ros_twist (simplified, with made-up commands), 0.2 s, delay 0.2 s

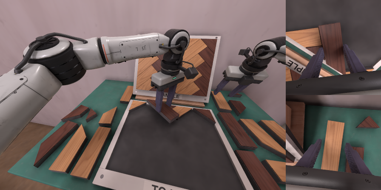R 640 -374 62, 33 -5 -94, -14 -99 0, 65. L 482 -40 71, 0 0 -100, -67 74 0, 53. Base. Camera 156 12 373, 79 11 -60, 14 -99 0

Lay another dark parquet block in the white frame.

right_twist: {linear: {x: 0.004, y: 0.001, z: -0.043}, angular: {x: 0.00, y: 0.00, z: 0.00}}
right_gripper: {position: 0.065}
left_twist: {linear: {x: 0.005, y: 0.001, z: -0.042}, angular: {x: 0.00, y: 0.00, z: 0.00}}
left_gripper: {position: 0.043}
cmd_vel: {linear: {x: 0.000, y: 0.000}, angular: {z: 0.00}}
